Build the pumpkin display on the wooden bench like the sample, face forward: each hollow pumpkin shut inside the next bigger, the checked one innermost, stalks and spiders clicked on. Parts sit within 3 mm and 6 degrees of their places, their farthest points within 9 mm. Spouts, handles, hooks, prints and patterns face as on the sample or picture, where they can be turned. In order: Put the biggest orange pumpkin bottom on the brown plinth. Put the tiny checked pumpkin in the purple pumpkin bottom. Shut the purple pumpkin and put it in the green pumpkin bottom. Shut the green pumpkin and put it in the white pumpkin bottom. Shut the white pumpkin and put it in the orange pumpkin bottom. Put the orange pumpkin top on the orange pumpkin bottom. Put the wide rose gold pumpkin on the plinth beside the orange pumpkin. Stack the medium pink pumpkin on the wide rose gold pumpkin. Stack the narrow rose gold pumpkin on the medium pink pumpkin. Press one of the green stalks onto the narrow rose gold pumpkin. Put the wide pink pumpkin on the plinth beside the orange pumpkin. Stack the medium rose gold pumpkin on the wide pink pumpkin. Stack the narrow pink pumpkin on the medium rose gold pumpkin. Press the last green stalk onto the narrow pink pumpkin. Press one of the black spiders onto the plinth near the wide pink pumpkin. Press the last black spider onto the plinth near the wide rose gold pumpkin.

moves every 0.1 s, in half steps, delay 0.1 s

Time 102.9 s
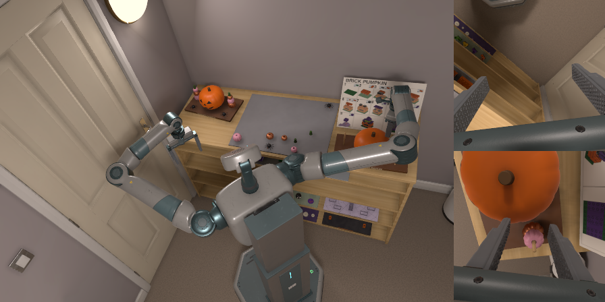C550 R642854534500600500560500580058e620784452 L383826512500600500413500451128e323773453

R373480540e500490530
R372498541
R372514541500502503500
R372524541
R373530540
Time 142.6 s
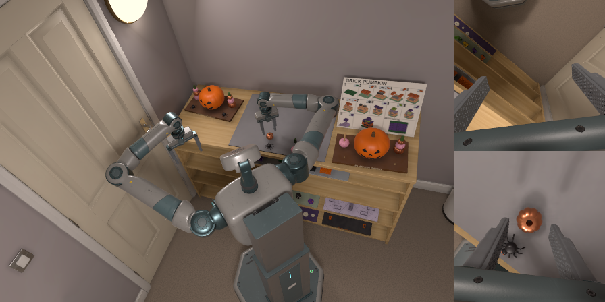C550 R488881585500600500597500524062e568815555 L383826512500600500413500451128e323772452

R500552497
R499554498
R499548498
R500536497
R500520497
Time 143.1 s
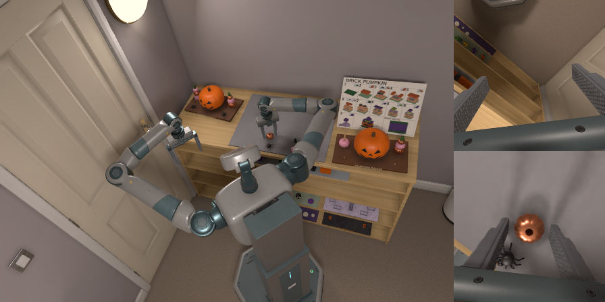C550 R488891585500600500597500525062e568819554 L382826512500600500413500451128e323772452

R500508497
hold
hold
R499498498500500500460
R499498498500500500460
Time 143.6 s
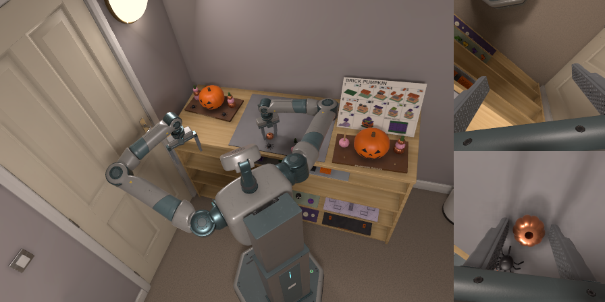C550 R489893585500600500597500525061e568820554 L382826512500600500413500451128e323772452

R500498497500500500460
R500498497500500500490
R500498497500500500490
R499498498500500500490
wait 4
R500478497
R505458494
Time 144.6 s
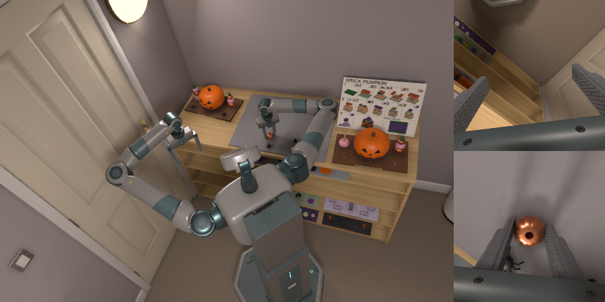C550 R488893585500600500597500525046e568820554 L382826512500600500413500451128e323772452

R525446487
R550446476
R577448466499498498500
R598446458
R610446455
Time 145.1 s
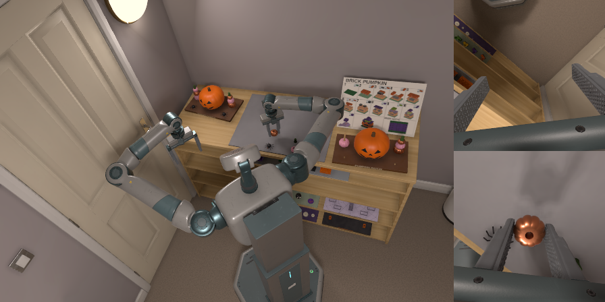C550 R495884582500600500597500525046e575817550 L382826512500600500413500451128e323772452

R615448451
R615450451500498500500
R615452451
R615454451
R617456450499498498500
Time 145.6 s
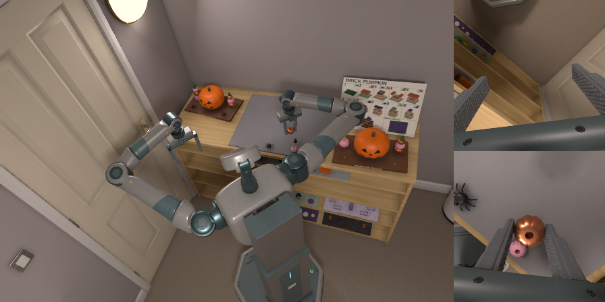C550 R522873572499600501596500527046e595811533 L383826512500600500413500451128e323772452

R617458450
R618460449
R620464450
R621468449e554492387
R620470450500498500500e547498387
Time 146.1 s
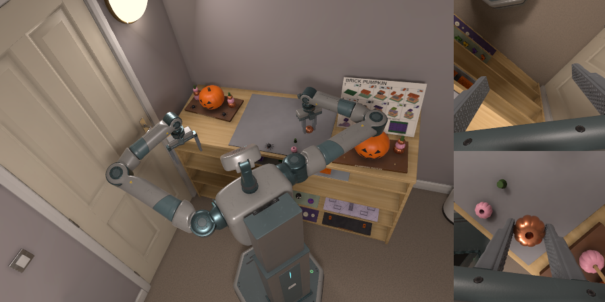C550 R548865562500600500596500528046e611807510 L383826512500600500413500451128e323773452

R621474449
R621476449
R621478449499498498500
R612480453e520498404
R600482457e513500419
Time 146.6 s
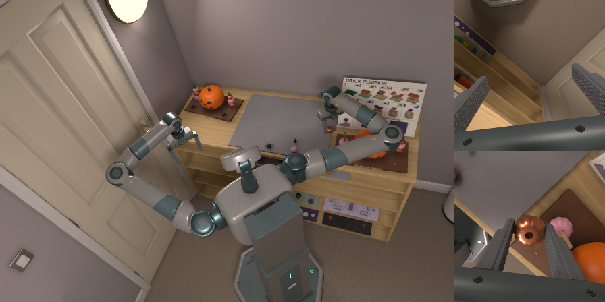C550 R574860552499600500596501529046e621806484 L383826512500600500413500451128e323773452

R579488465e507490438
R556490475e505476449
R531494485e502474472
Re500484490
hold
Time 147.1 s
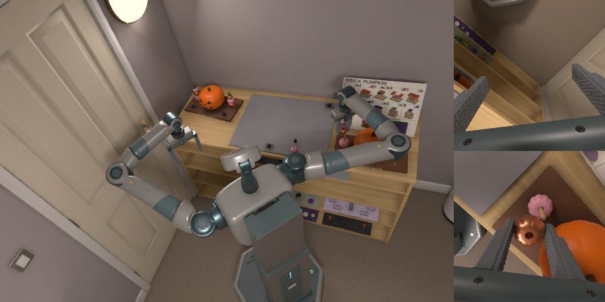C550 R588858547500600500596500529046e623803470 L383826512500600500413500451128e323772453

hold
R511500509
R521502519
R526508523
R521516519502500499500
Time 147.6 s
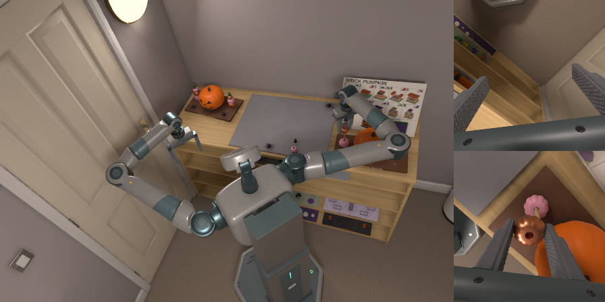C550 R590858549500600500596500529046e623802471 L383826512500600500413500451128e323773453

R513522511
R505524504
R502522499
R500520497
hold
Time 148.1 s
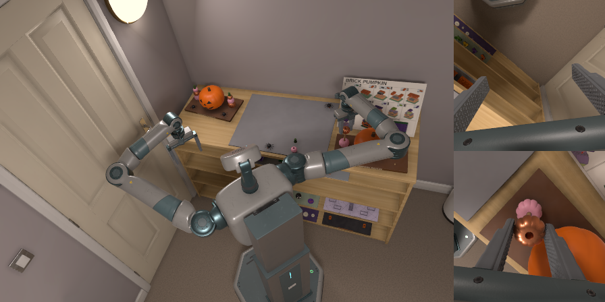C550 R592863551500600500596500529046e622802472 L383826512500600500413500451128e323773453

hold
hold
hold
R499522498e501510502
R499546498
R499568498
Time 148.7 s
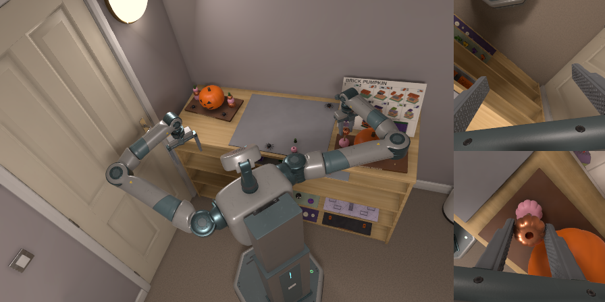C550 R592866551500600500596500529046e622803471 L382826512500600500413500451128e323772453

R500574497
R499564496
R499546496
R499524496
hold
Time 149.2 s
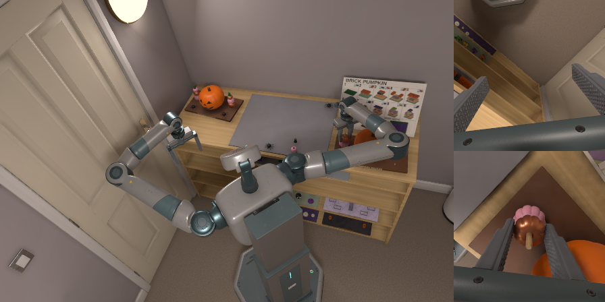C550 R592880551500600500596500529046e623803472 L383826512500600500413500451128e323772453

R499500498
hold
hold
R499498498500500500512
hold
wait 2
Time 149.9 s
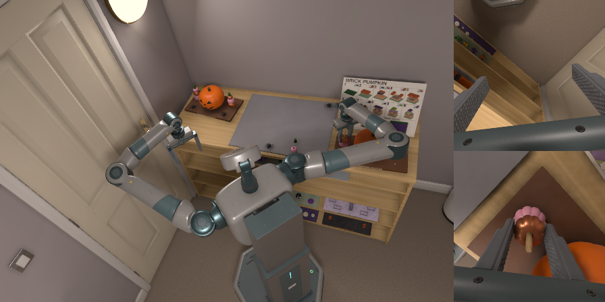C550 R592881551500600500596500529046e622803472 L383826512500600500413500451128e323772453

hold
hold
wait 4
R500472497e500506500
R498446497e500504497
R490418497500498500500e500502503
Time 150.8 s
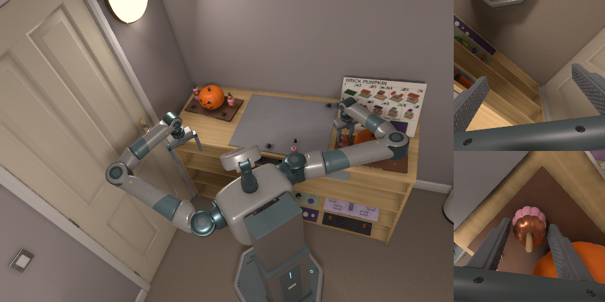C550 R592880551500600500596500529058e622804472 L383826512500600500413500451128e323772453

R480408497500496500500
R469416498500492500500
R460436499500490500500
R438458500500484500500
R415476502498480501500
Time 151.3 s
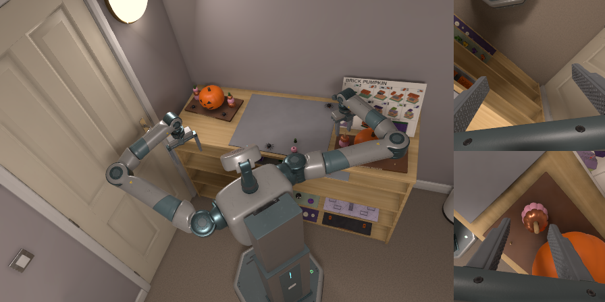C550 R588864551500600501594500533058e622803473 L382826512500600500413500451128e323773453

R392500501498474501500e491510566
R378522502500472500493
R372538501500468500500
R370546501500468500500
R371548499498468501500
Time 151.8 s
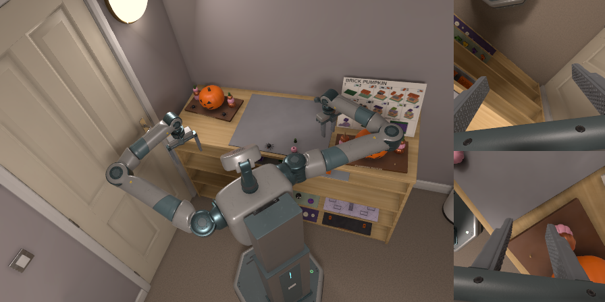C550 R566864552501600500587499549051e620804486 L383826512500600500413500451128e323772453

R371550502500470503500
R372550501500470503500
R372548501501470502500
R380544501501472502500
R394538500500474500500
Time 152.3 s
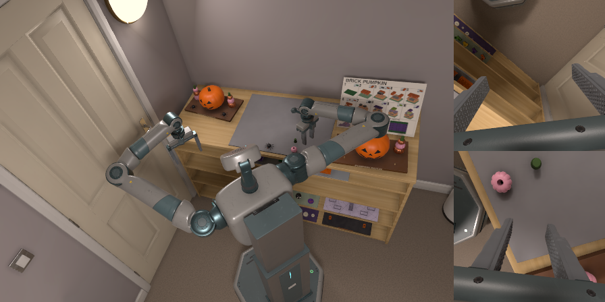C550 R539875552500600500573500568051e612807509 L383826512500600500413500451128e323772453

R416530499500480500500
R440522499501484502500
R466512497
hold
R496498498
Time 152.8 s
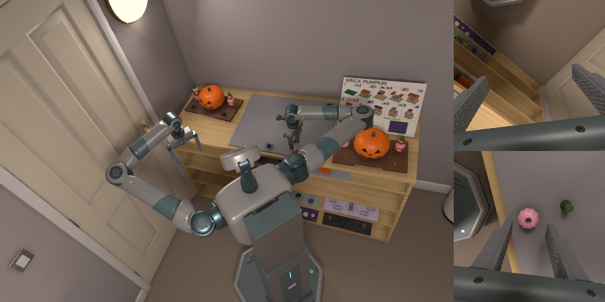C550 R522882553500600500563500578051e602811525 L382826512500600500413500451128e323772453

hold
hold
R499514498
R497530500500502500500
R499544498
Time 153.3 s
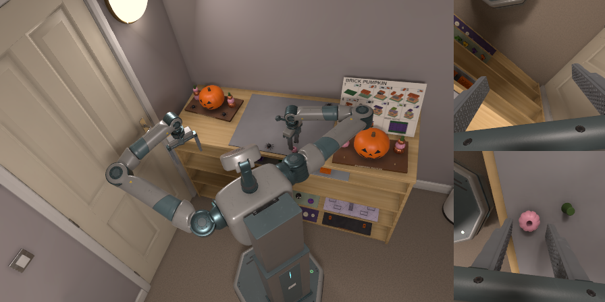C550 R521883553500600500562500578051e602811525 L382826512500600500413500451128e323772453

R499548498
R499542498
R499532498
R499518498
hold
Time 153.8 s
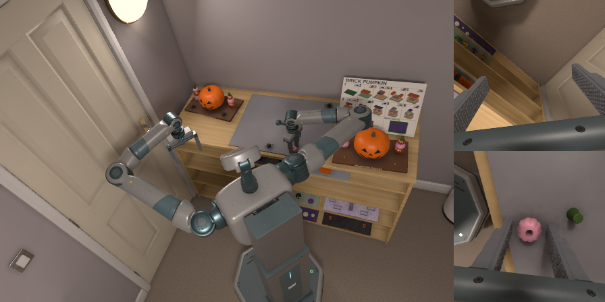C550 R521892553500600500563500578051e601813526 L383826512500600500413500451128e323772453

hold
hold
R500496497500500500460
R500496497500500500460
R500496497500500500460
R499498498
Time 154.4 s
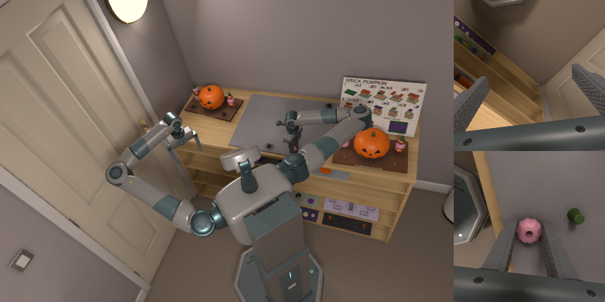C550 R521893553500600500563500578036e601813526 L383826512500600500413500451128e323772453

hold
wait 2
R502478496
R508456497
R529440496
R555438495
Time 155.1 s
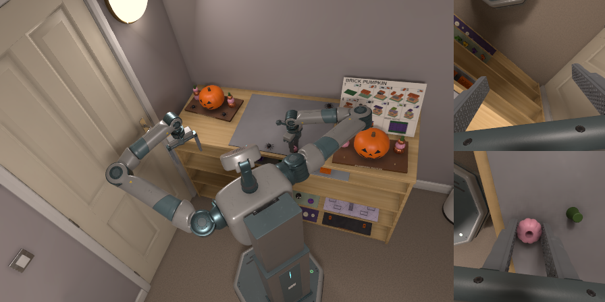C550 R522891553500600500563500578036e602812525 L383826512500600500413500451128e323772453

R587438491
R606438490500498500500e558474403
R619438490e555478391
R622438491e547484392
R623440490499498498500e543484392
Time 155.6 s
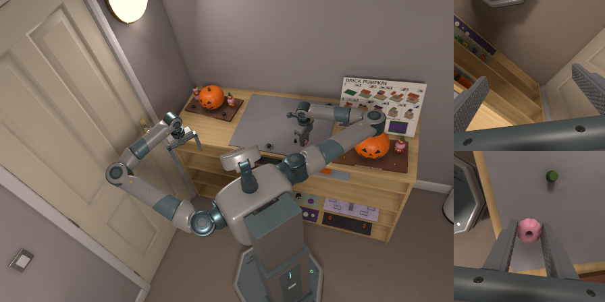C550 R537879552499600500563500578036e612807508 L383826512500600500413500451128e323772453

R625442488e533486399
R627444487500498497500e527490404
R626446490500498497500
R626446490
R626450490499498498500
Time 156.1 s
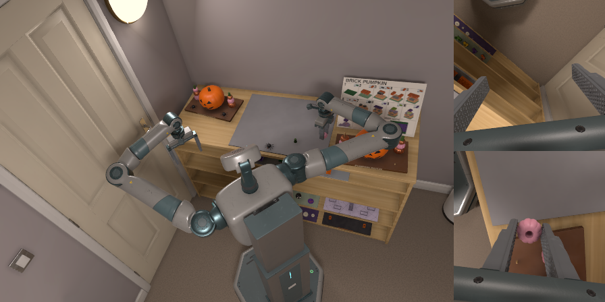C550 R566866551500600500561500579036e620804485 L383826512500600500413500451128e323773452

R619460490500498500500e508496440
R609472490e507500445
R586486492502498499500e505502459
R564496493e503500473
R535500494
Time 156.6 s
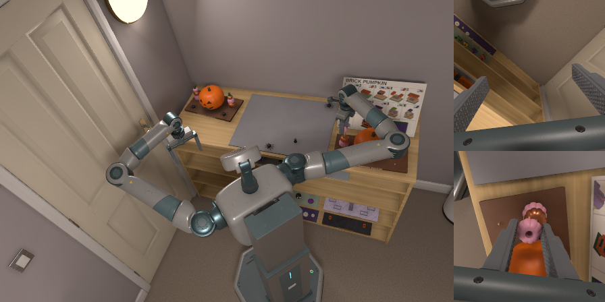C550 R591858549499600500560501580036e622803471 L383826512500600500413500451128e323773453

hold
R503500498
hold
hold
R490494503
R481492508
